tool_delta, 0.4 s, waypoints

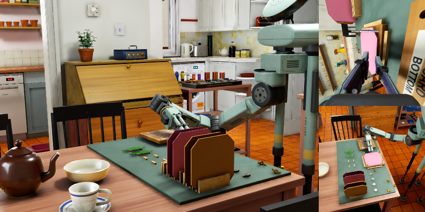R 104 387 1577, 47 43 -77, -22 90 36, 16. Base. Camera 1199, 0 16 99, 100 2 0

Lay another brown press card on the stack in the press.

R504470494499500500500 B500500500
